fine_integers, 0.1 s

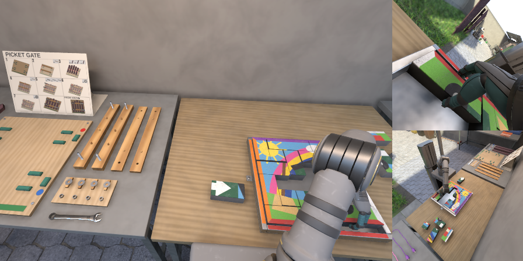R 293 -315 39, -6 -1 -100, -100 1 6, 62, tips 12 2 105, 18 77 106, 3 77 106. Base. Camera 20 164 670, 70 5 -71, 7 -100 0
29322,-31541,3924,21822,-21935,-527,6244,1241,179,10483,1783,7677,10559,324,7689,10560,0,0,0

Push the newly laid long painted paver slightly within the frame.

29124,-31542,4915,21042,-21324,-1901,7066,1240,-121,10483,1783,8077,10559,324,8089,10560,0,-4,-1
